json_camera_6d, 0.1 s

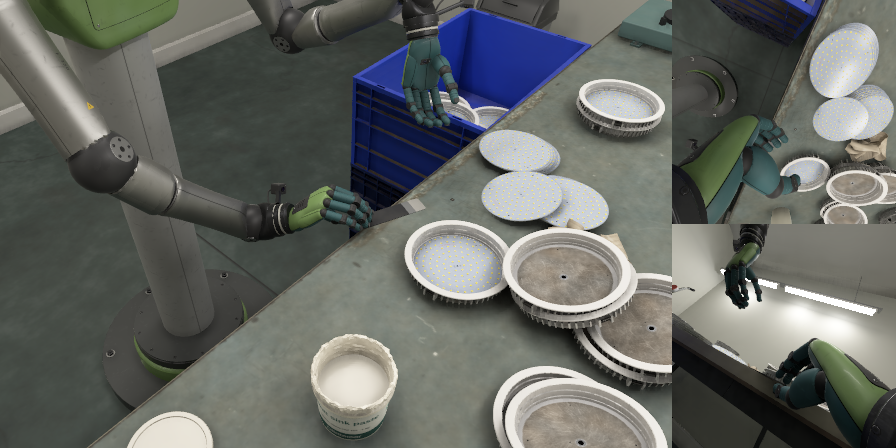R 53 -13 1053, 93 34 12, 32 -65 -69, 6, tips 16 36 124, 21 58 125, 4 56 125, -12 56 122, -28 57 110. L 207 -213 1034, 31 87 -37, 14 -43 -89, 52, tips 15 -13 124, 21 -80 125, 4 -81 126, -13 -81 122, -28 -82 109. Camera 718, 0 -73 -69
{"right": {"position": [0.053, -0.013, 1.053], "rotation": [0.158, -0.679, 0.717, 0.325, -0.650, -0.687], "gripper": 0.006, "thumb": [0.016, 0.036, 0.124], "index": [0.021, 0.058, 0.125], "middle": [0.004, 0.056, 0.125], "ring": [-0.012, 0.056, 0.122], "little": [-0.028, 0.057, 0.110]}, "left": {"position": [0.207, -0.213, 1.034], "rotation": [0.939, -0.230, 0.255, 0.138, -0.428, -0.893], "gripper": 0.052, "thumb": [0.015, -0.013, 0.124], "index": [0.021, -0.080, 0.125], "middle": [0.004, -0.081, 0.126], "ring": [-0.013, -0.081, 0.122], "little": [-0.028, -0.082, 0.109]}}

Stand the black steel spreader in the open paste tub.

{"right": {"position": [0.053, -0.013, 1.053], "rotation": [0.158, -0.679, 0.717, 0.325, -0.650, -0.687], "gripper": 0.000, "thumb": [0.015, 0.041, 0.124], "index": [0.021, 0.053, 0.125], "middle": [0.004, 0.051, 0.125], "ring": [-0.012, 0.051, 0.122], "little": [-0.027, 0.053, 0.110]}, "left": {"position": [0.207, -0.213, 1.034], "rotation": [0.939, -0.230, 0.255, 0.138, -0.428, -0.893], "gripper": 0.052, "thumb": [0.015, -0.014, 0.124], "index": [0.021, -0.080, 0.125], "middle": [0.004, -0.081, 0.126], "ring": [-0.013, -0.081, 0.122], "little": [-0.028, -0.083, 0.109]}}
